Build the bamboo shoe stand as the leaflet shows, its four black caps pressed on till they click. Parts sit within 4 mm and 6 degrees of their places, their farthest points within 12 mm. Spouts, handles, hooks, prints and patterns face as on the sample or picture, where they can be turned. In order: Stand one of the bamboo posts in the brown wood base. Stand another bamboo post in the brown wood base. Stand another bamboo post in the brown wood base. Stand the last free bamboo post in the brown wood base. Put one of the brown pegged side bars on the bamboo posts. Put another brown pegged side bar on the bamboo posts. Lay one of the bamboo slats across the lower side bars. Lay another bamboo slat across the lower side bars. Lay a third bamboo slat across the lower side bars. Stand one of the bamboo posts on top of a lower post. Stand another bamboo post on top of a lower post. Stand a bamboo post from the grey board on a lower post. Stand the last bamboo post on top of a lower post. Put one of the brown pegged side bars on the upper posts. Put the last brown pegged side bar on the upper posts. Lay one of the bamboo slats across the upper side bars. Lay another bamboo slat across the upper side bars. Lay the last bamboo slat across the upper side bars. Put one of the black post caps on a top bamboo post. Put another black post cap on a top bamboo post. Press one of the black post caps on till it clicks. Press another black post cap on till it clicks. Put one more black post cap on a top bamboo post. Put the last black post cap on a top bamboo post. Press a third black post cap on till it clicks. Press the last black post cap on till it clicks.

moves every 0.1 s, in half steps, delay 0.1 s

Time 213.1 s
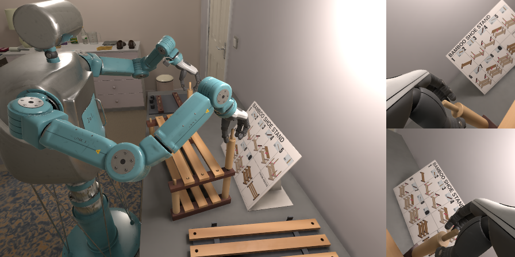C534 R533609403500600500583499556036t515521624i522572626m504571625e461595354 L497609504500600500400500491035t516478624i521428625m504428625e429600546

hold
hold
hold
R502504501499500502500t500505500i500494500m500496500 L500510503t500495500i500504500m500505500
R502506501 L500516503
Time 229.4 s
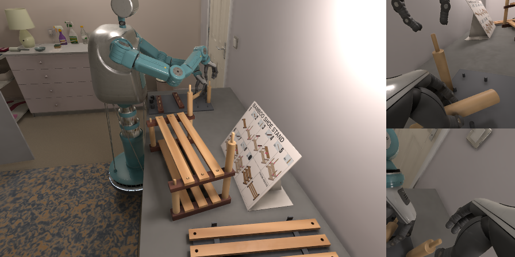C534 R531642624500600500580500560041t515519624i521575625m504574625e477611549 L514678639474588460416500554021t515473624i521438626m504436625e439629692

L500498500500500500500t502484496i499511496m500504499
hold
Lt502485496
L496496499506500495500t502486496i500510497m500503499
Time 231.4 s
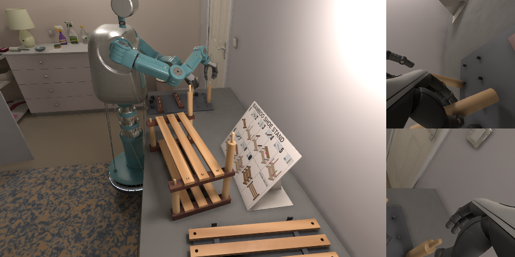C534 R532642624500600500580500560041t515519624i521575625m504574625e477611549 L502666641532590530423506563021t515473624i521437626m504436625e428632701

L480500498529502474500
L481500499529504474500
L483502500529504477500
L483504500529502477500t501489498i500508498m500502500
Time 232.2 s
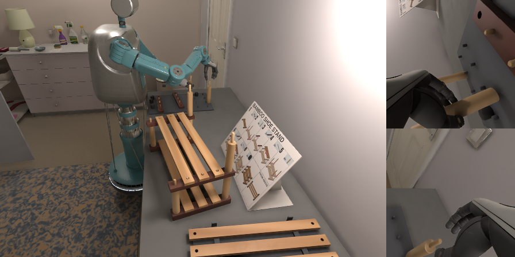C534 R532642624500600500580500560041t515519624i521575625m504574625e477611549 L496666641559555559427505569022t515473624i521437626m504436625e423638697

L499500502504500498500
hold
hold
L500500500
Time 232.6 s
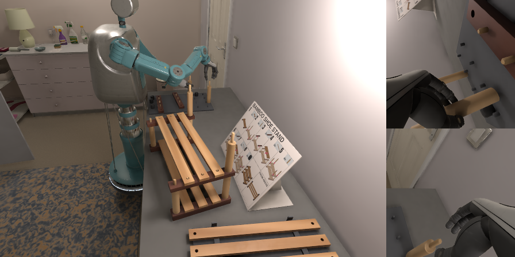C534 R532642624500600500580500560041t515519624i521575625m504574625e477611549 L495666641561551561428504569022t515473624i521437626m504435625e422639696

L498504499502500497500
L497508498504500495500
L497508498504500495500
L500508497504500495500
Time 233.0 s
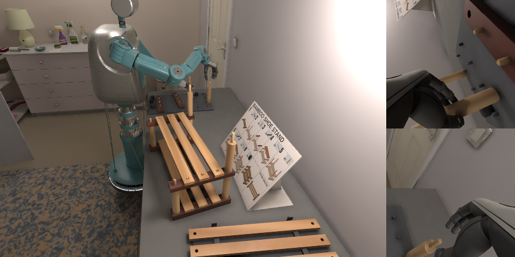C534 R532642624500600500580500560041t515519624i521575625m504574625e477611549 L495667641562548562428504569022t515473624i521437626m504435625e422639696

L500508497502500497500
L498508499
L498508499
L500506500
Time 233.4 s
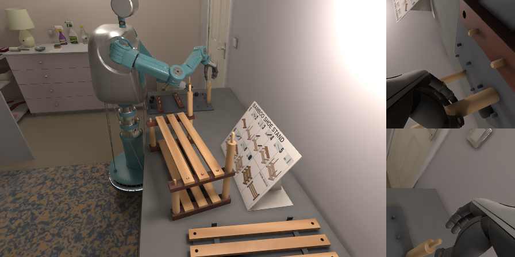C534 R532642624500600500580500560041t515519624i521575625m504574625e477611549 L495668641563546562428505569022t515473624i521437626m504435625e421640695

L500506500
L500500500t502489497i499508498m501503499
hold
hold
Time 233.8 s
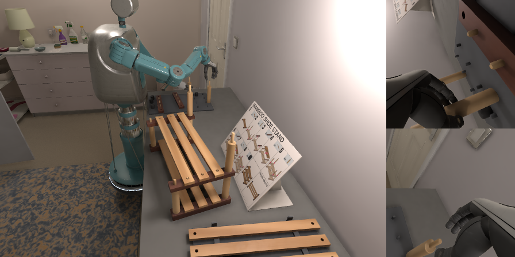C534 R532642624500600500580500560041t515519624i521575625m504574625e477611549 L495668641563546562428505569021t514473624i521437626m504435625e421640695

hold
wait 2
Lt501493498i500506498m500502499
Lt500498500i500501500m500501500
Lt500501500i500499500m500499500
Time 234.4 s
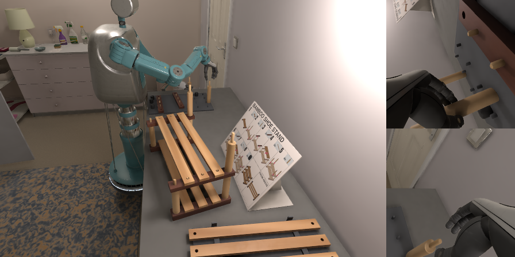C534 R532642624500600500580500560041t515519624i521575625m504574625e477611549 L495668641563546562428505569021t514473624i521437626m505435625e421640695

Lt500501500i500498500m500498500
Lt500502500i500498500m500497500
Lt500502500i500497500m500497500
Lt501506500i500491500m500493500
Lt501509500i500488499m500491500
Lt501507500i500491499
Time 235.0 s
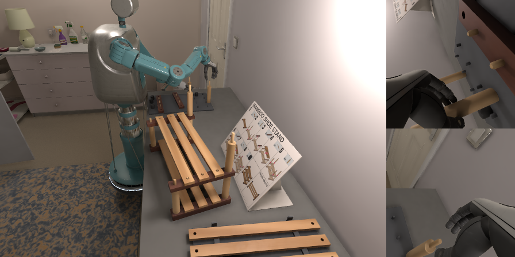C534 R532642624500600500580500560041t515519624i521575625m504574625e477611549 L495668641563546562428505569030t514476624i521432626m505431625e421640695

hold
Lt500501500
hold
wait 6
L500498500497500500500
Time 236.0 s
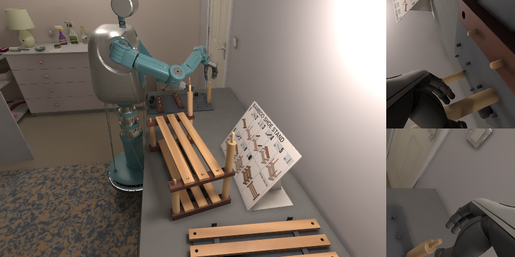C534 R532642624500600500580500560041t515519624i521575625m504574625e477611549 L495668641563546562428505569045t515483624i521423625m505424625e421640695

L502492501493500507500
L502486504486498512500
L504480505480496518500
L504476505474496523500
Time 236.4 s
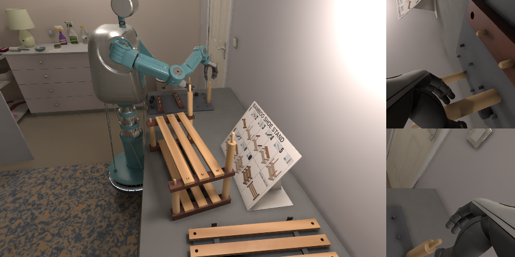C534 R532642624500600500580500560041t515519624i521575625m504574625e477611549 L495667641559555559427505568045t515483624i521423625m505424625e421639696

L504474505471496526500
L505474506471496526500
L505474506472496524500
L505476506472496524500
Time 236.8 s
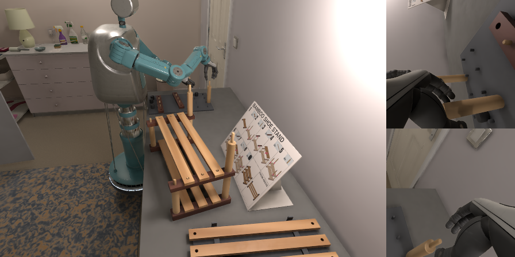C534 R532642624500600500580500560041t515519624i521575625m504574625e477611549 L495662642546576547424505565045t515483624i521423625m505424625e423636699

L506482505471496526500
L505490504471496526500
L504496505472496524500
R500506500 L504498505472496524500
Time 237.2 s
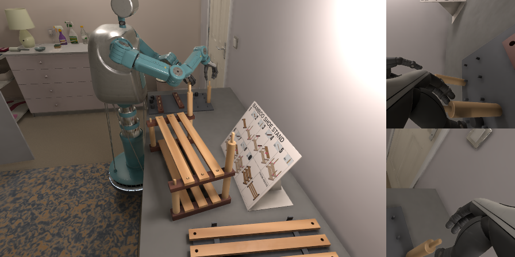C534 R532642624500600500580500560041t515519624i521575625m504574625e477611549 L496659642529591530421504562045t515483624i521423625m505424625e426633702

R500528500 L504500505472496524500
R498552499 L505502504475498524500e505486514
R497568500 L505502504476498522500
R500568500 L503500502478496521500
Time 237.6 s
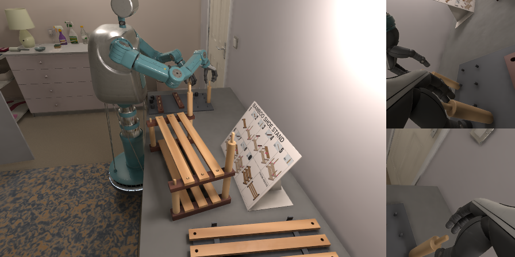C534 R531649624500600500580500560041t515519624i521575625m504574625e475614549 L496660642511599513420502559045t515483624i521423625m505424625e426630704

R500554500 L500500503481496516500
R500536500 L502500504487498511500
R500516500 L500502503494500505500
hold
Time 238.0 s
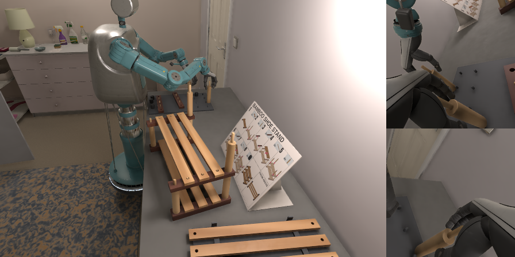C534 R531660624500600500580500560041t515519624i521575625m504574625e473618549 L496660642500600501418500558045t515483624i521423625m505424625e427629706

hold
R500500500500502500500t500501500i500499500m500499500 Lt500499500m499501500
Rt500505500i500495500m500495500 Lt500495500i500504500m499505500
hold
Rt500505500i500495500m500495500 Lt500495500i500504500m500505500
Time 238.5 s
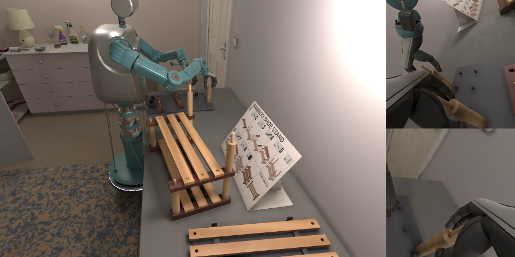C534 R531660624500600500580500559038t515520624i521573625m504573625e472619549 L496660642500600500418500558043t515482624i521424625m504425625e426629706

Rt500504500i500495500m500495500 Lt500496500i500504500m500505500
Rt500504500i500495500m500495500 Lt500496500i500504500m500505500
Rt500504500i500495500m500495500 Lt500496500i500504500m500505500
Rt500504500i500495500m500495500 Lt500496500i500504500m500505500
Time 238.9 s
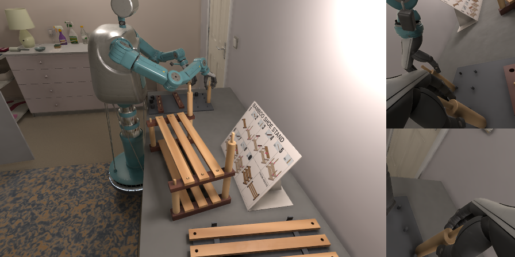C534 R531660624500600500580500559026t515526624i521567625m504567625e472619549 L496660642500600500418500558031t515477624i521429625m504432625e426629706

Rt500499500i500499500m500495500 Lt500496500i500504500m500505500
Rt500499500m500495500 Lt500496500i500504500m500506500
Rt500506499i500496499m500499499 Lt500496500i500504500m500506500
Rt501514497i500492498m500499499 Lt500501500i500502500m500506500
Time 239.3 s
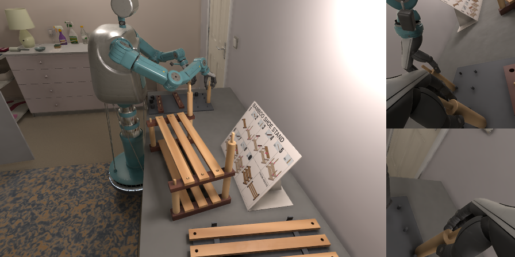C534 R531660624500600500580500559023t515525625i521565626m504562626e472619549 L496660642500600500418500558022t515473624i521434625m504437626e426629706

Lt500496499m500501499
Rt501513497i499492498m501497499 Lt501489497i500505498m501502498
Rm501496498 Lt501481494i500509497m501503497
Ri499491497 Lt501483495m501505498
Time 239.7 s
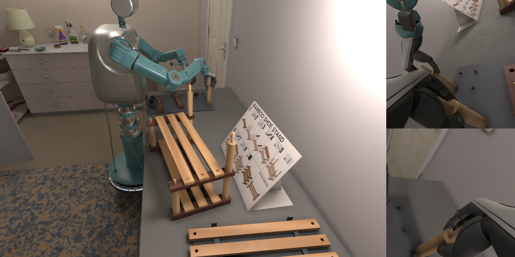C534 R531660624500600500580500559020t515528624i521564626m504563626e472619549 L496660642500600500418500558019t516471624i521435625m504440625e426629706

Rt501513496 Li500510497m500506498
hold
Rt501514496
Rm500496498
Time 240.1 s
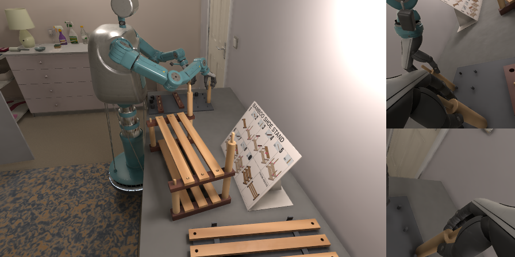C534 R531660624500600500580500559020t515528624i521563625m504563625e472619549 L496660642500600500418500558017t515470624i522435625m504440625e426629706

Rt502514496m500495498
Rt502515496i499490497
hold
hold
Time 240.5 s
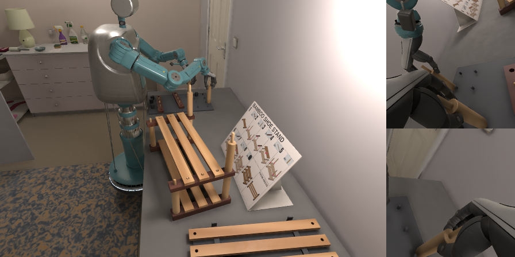C534 R531660624500600500580500559020t515528624i521563625m504563625e472619549 L496660642500600500418500558017t515470624i522435625m504440625e426629706

Rt502516496
hold
Rt502516495i500489497 L500498500
R500484500 L500482500
R500460500t502517495 L500462500
R500432500 L500436500
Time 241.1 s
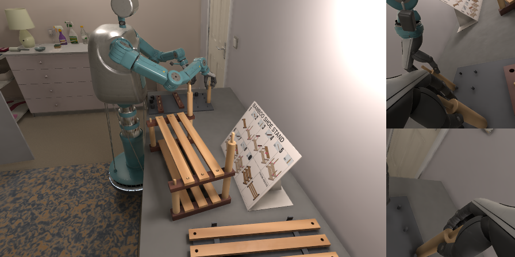C534 R531659624500600500580500559020t515529624i522564625m504563625e473618549 L496659642500600500418500558017t515470624i522435625m504440625e427629706

R500412500 L500414500
R500398500 L501400498
R500396500 L501398498
R500396500e524444505 L500396500
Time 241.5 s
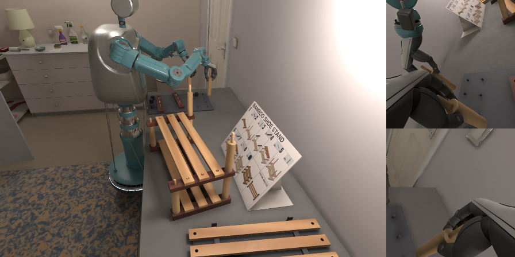C534 R531641624500600500580500559019t515529624i522564626m504563625e476612549 L496642642501600500418500558017t515470624i522435625m504440625e433623706

R499394502 L500398500
R502396494 L502398504
R506400485 L506400509
R515424459 L513420517499488502500
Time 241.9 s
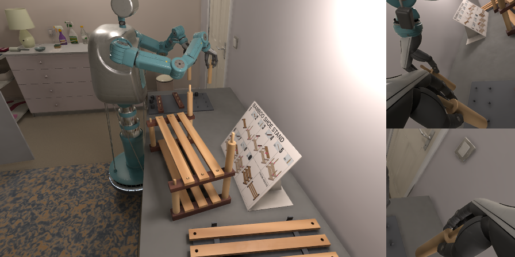C534 R531619624500600500580500559019t515529624i522564626m504563625e481600551 L496620643501600500418500558017t515470624i522435625m504440625e443613705

R524454429 L520448527499474502500
R532476407500502500500 L526472536500466500500
R534484401500504500500 L529484541500464500500
R533490400 L532488545500464500500
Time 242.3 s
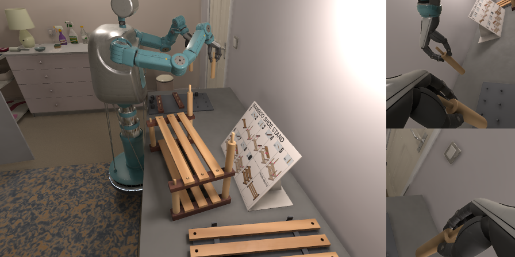C534 R536607611500600500581500559019t515529624i522564626m504563625e482594543 L500607648500600500410500544017t515470624i522435625m504440625e447605705

R532490402 L532488545500464500500e501478513
R533490400500502500500 L533488543501464498500e499468519
R534488401 L532488545501466498500e498470516
R533488403498504499500 L530488544500466500500t502484496i499511497
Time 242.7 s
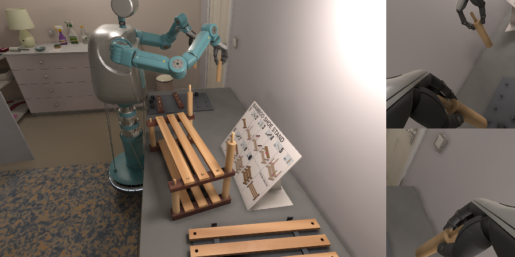C534 R543605589500600500582500558019t515529624i522564626m504563625e481594530 L507605657500600500402500519017t515470624i522435625m504440625e447600708

R531490409 L528490543500466500500
R526492423 L525492533500472500500
R519492442500502500500 L518494526502480501500
R511496468 L511496515503488500500
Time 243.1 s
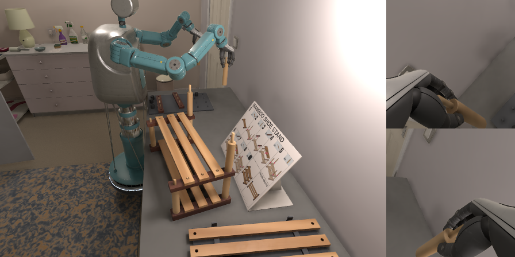C534 R550603570500600500583500556019t515529624i522564626m504563625e480592522 L513602666500600499400500495017t516470624i521435625m504440625e448597708

R504498488 L504498505501496498500
hold
hold
Rt502516495i499488496
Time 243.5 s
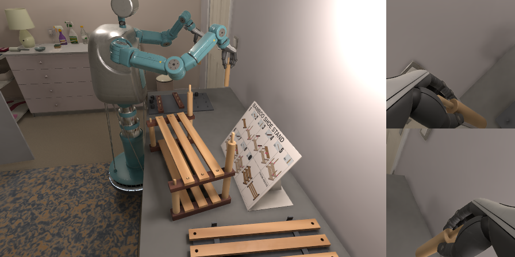C534 R551602566500600500583500556019t515529624i522564626m504563625e479591520 L514602668500600500400500490017t516470624i521435625m504440625e448596708

B499498500
B497494500
B494489500
B491484500
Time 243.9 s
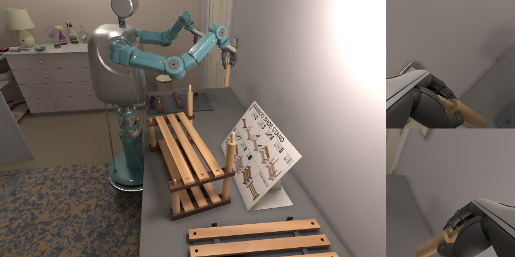C534 R551602565500600500583500556019t515529624i522563625m504563625e479591519 L514602667500600500400500490017t516470624i521435625m504440625e448596707

B488478500
B486473500
B483469500
B481465500
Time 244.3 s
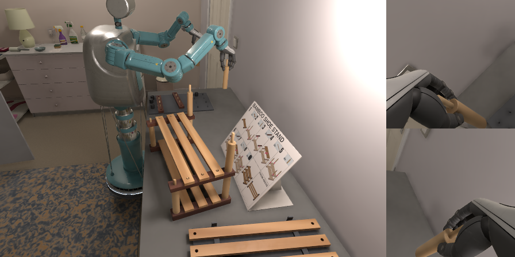C534 R547602555500600500583500556019t515529624i522563625m504563625e476591509 L510602657500600500400500490017t516470624i521435625m504440625e444596697

B478460500
B476456500
B474452500
B473449500
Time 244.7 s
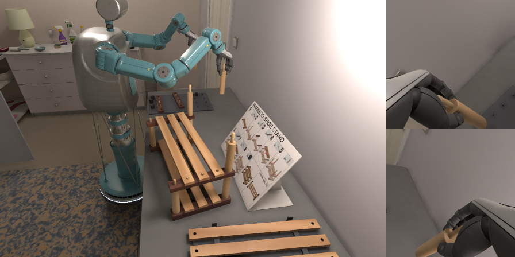C534 R541602536500600500583500556019t515529624i522563625m504563625e469591491 L503602639500600500400500490017t516470624i521435625m504440625e438596678

R500500500 B471447500
B470444500
B468442500
B467440500
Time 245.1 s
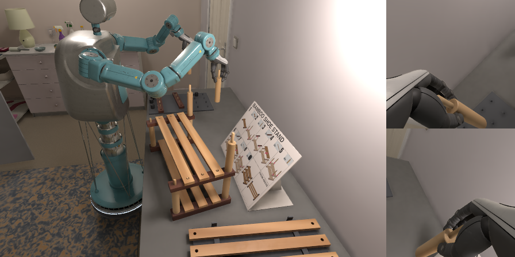C534 R531602511500600500583500556019t515529624i522563625m504563625e460591465 L494602613500600500400500490017t516470624i521435625m504440625e428596653

B467438500
B467437500
B466437499
B466437499
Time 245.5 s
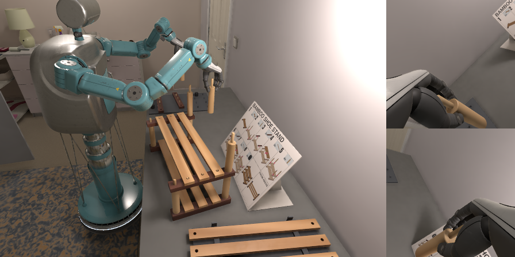C534 R521602481500600500583500556019t515529624i522563625m504563625e449591436 L484602584500600500400500490017t516470624i521435625m504440625e418596624

B466437500
B466438500
B467440500
B468442500
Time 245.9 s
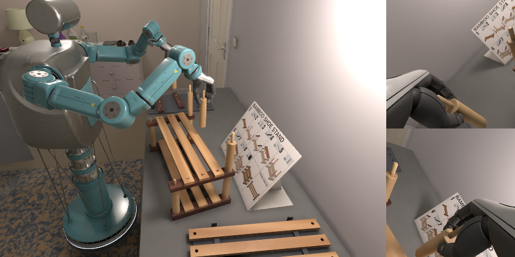C534 R510602451500600500583500555019t515529624i522563625m504563625e438591406 L473602553500600500400500490017t516470624i521435625m504440625e407596593

B470443500
B471445500
B472449500
B474452500
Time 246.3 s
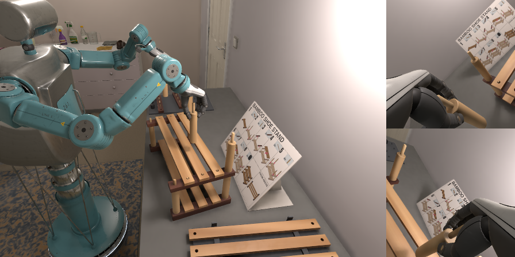C534 R500602424501600500583500555019t515529624i522563625m504563625e428591378 L463602526500600500400500490017t516470624i521435625m504440625e397596566

B476455500
B478459500
B480464500
B483468500
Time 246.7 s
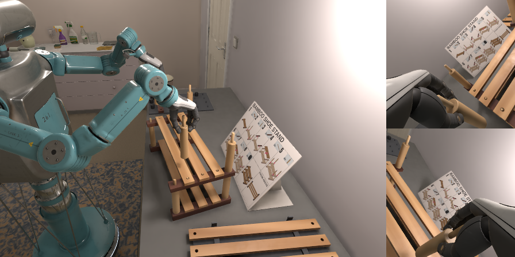C534 R492602402501600500583500555019t515529624i522563625m504563625e420591357 L455602504500600500400500490017t516470624i521435625m504440625e389596545

B485473500
B488478500
B491483500
Rt503516495 B493487500
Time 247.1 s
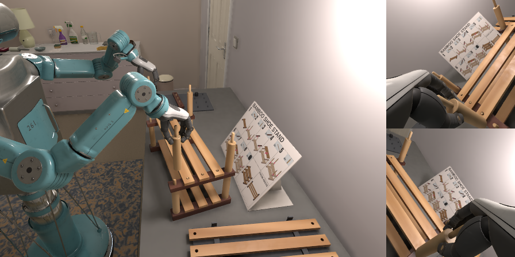C534 R487602388501600500583500555019t515529624i522563625m504563625e415591343 L450602491500600500400500490017t516470624i521435625m504440625e384596531

B496492500
hold
hold
hold
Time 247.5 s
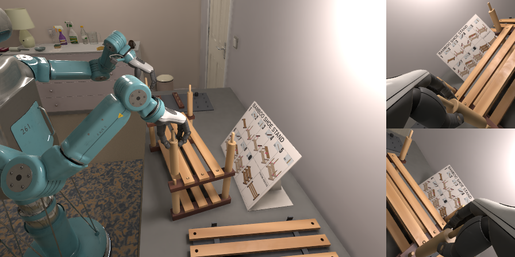C534 R486602385501600500583500555019t516529624i522563625m504563625e414591339 L449602487500600500400500490017t516470624i521435625m504440625e383596527

hold
hold
R498516499502500501500 L499516502
R496530499504500501500 L498532503498500499500
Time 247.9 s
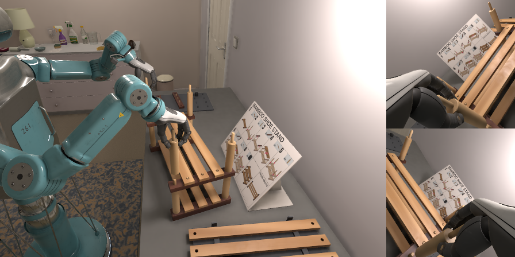C534 R486602385501600500583500555019t516529624i522563625m504563625e414591339 L449602487500600500400500490017t516470624i521435625m504440625e383596527

R496534499504500501500 L498536503496502499500
R496530499504500501500 L498530503
R497518500 L499518502
hold
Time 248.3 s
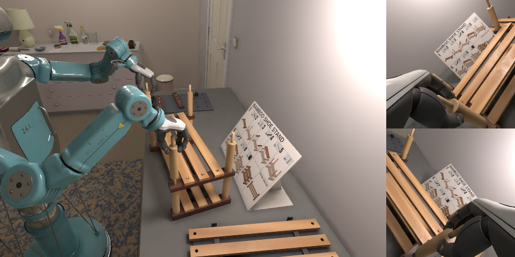C534 R485609385500600503583498555019t516529624i522563625m504563625e412596337 L448609488500600498400500491017t516470624i521435625m504440625e380601529

hold
R497506500 L499506502
R497512500 L500510503
R500512500i498487495 L500512503
